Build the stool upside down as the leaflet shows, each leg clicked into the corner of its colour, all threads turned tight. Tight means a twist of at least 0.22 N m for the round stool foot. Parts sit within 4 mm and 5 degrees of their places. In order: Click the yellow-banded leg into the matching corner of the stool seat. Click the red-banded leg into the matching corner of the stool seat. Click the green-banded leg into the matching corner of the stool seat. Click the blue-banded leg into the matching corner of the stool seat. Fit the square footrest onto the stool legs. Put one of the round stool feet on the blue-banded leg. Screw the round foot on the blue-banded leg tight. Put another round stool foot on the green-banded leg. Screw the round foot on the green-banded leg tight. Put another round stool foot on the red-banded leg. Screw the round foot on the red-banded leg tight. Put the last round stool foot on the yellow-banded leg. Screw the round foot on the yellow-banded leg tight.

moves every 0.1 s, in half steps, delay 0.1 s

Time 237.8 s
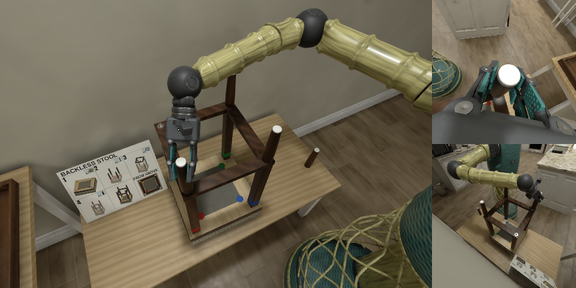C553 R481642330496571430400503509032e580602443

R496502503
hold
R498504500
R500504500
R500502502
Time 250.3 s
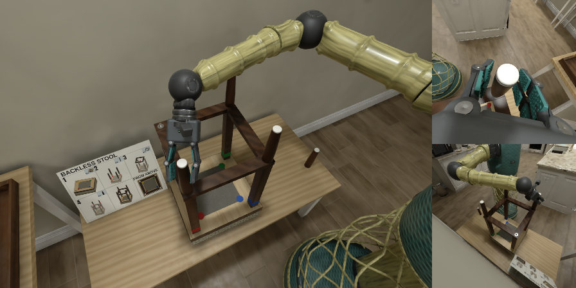C553 R481645331496570428401504510051e581603443

R500502500529500497500
R502502498537500496500
R502500498536500498500
R502498500536500498500
R500498504537500496500
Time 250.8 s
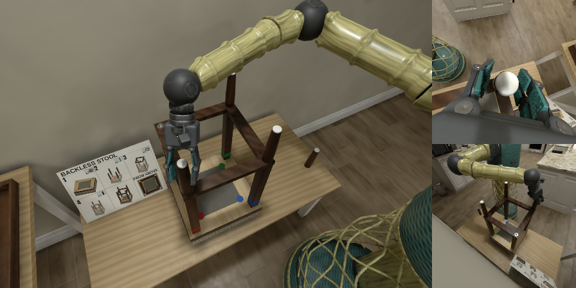C553 R482645331497586449401503510051e576593439

R500500502537500496500
R500502500536500498500
R502500500536498498500
R502498500535498496500
R502498502535500496500
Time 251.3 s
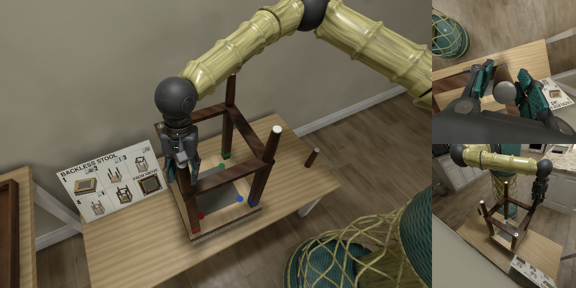C553 R482646332500598480401502511051e568580429

R500500502534494498494
R500500498522458501500
R502498498508420501500e489512491
R502500502502404500500
R500502502498400500500
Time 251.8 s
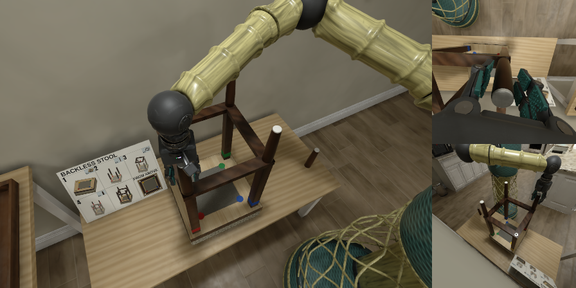C553 R482645332501600500404501471051e563575420

R500500498498400500500
R500498496500400500500
R502498498500398500500
R500500500500398500500e500518504
R500500500500400500500
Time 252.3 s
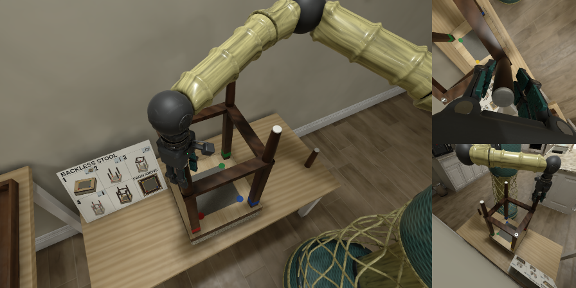C553 R482645332501600500458501409045e562578421

R500500498500400500500
R500500498500400500500
R502500498500406500500
R500500500500440500500
R500500500
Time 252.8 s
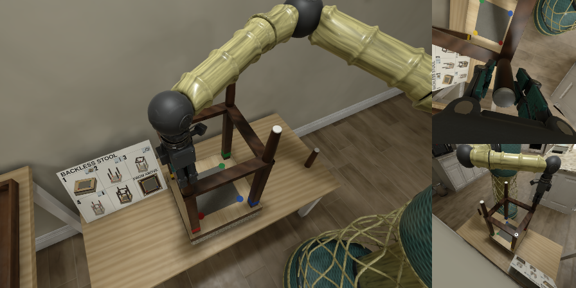C553 R482646332501600500547500412045e562581421

hold
R500498498500500500500
hold
hold
R500500498500524500483
R500500498500550500500e502500502
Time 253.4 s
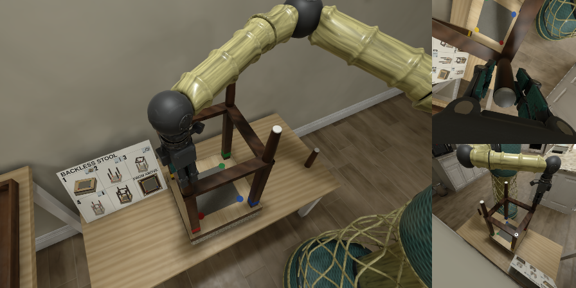C553 R482646332501600500556499417045e562581421

R500498498500574500500
R500500500500590500500
R500500500500600500500
R500500498500602500500e502492500
R500500498500600500500
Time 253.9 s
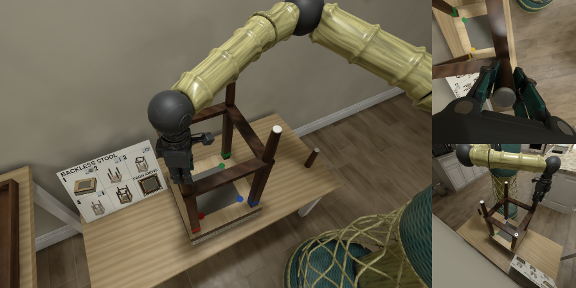C553 R482646332501600500488500401031e562579421

R500500498500600500500
R500500498502600500500
R500500498502602500500e499492496
R500500498500600500500
R500500498500602500500
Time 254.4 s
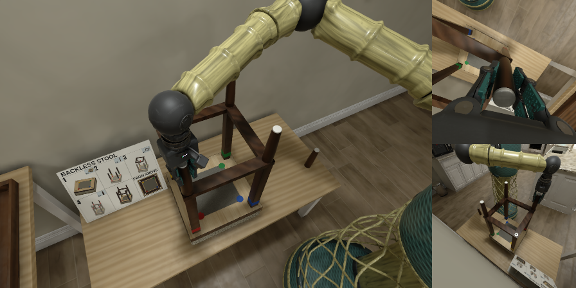C553 R482646332501600500418501443031e563576420

R500500498500600500500
R498500498500600500500
R498500498500602500500
R498500498500602500500
R498500498500602500500e502486496
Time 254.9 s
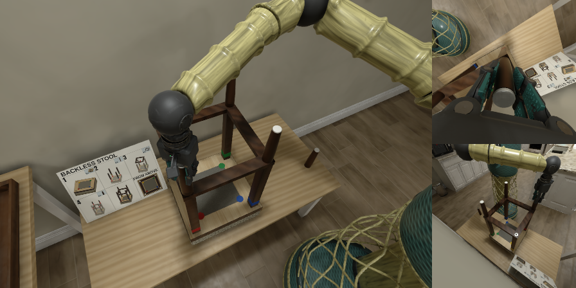C553 R482646332501600500410501543031e563572419

R498500498500602500500
R498500498502604502500
R498500498502606500500
R498500498500606500500e501482494
R498500498500606500500
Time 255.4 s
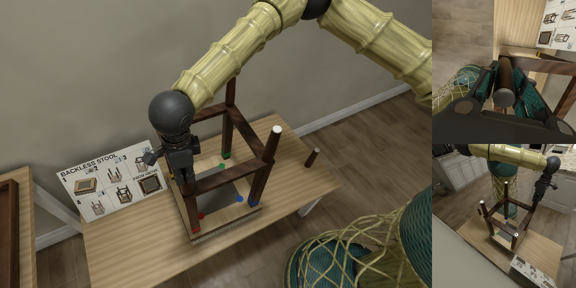C553 R482646332502600500485500599031e564566418

R498500500502606500500
R498500498502606500500e503478490
R498500498502606500500
R498500498502606500500
R500500498500606500500
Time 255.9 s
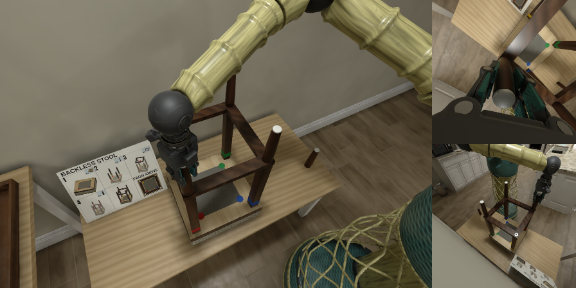C553 R482646332501600500575499567031e564561415

R500500498502606500500e503476490
R498500498502606500500
R498500498500606500500
R498500498500582500514
R498500498500520500500
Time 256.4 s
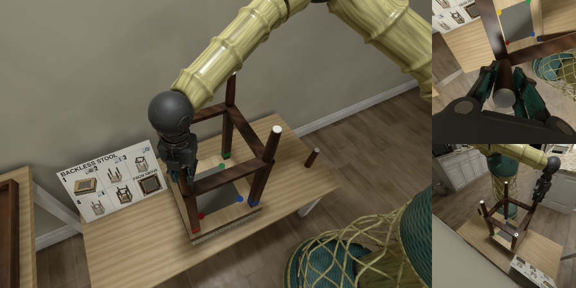C553 R482646332501600500599499484031e565553412

R500498498500460500500
R502498500500420500500
R500498500500402502500
R500502500500398500500e496534516
R500502500500396500500
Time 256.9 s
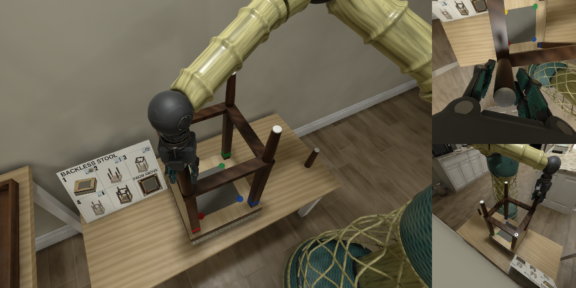C553 R482646332501600500600499500045e565555413

R500500500500398500500
R500498500500398500500
R502500498500396500500
R500500498498396500500
R500500500500398500500e497530512
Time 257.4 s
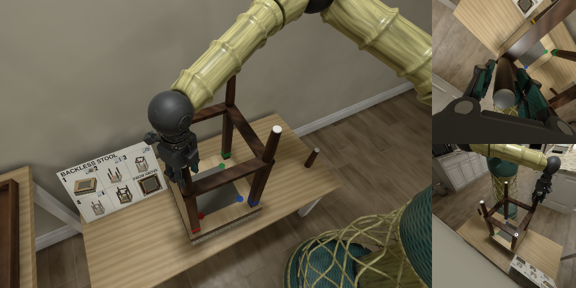C553 R482646332501600500549499587045e564562416

R500500500500398500500
R500502500500398500500
R500500498498398500500
R502500496498398500500
R500498500500396500500
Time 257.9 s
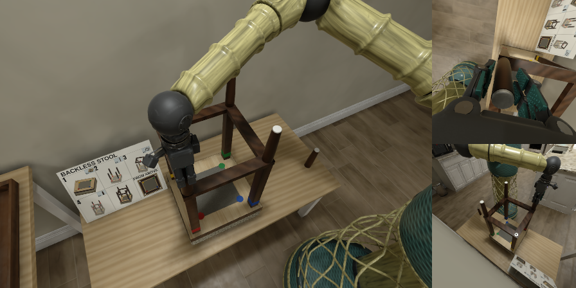C553 R482646332501600500465500594045e563569419

R500500500500396500500
R500500498500396500500e497522506
R500500498500398500500
R500498500500398500500
R502500500500398500500
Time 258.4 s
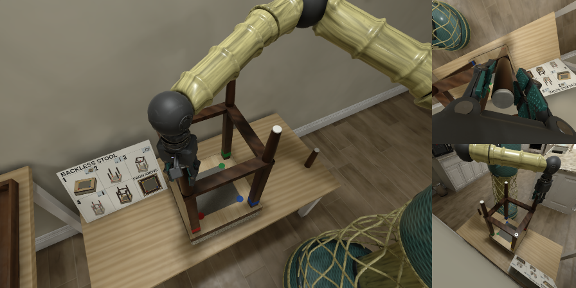C553 R482646332501600500401501514045e563574420

R500500498500398500500
R500500498500396500500e499522506
R500500500498398500500
R500500500498396500500
R500498500500396500500
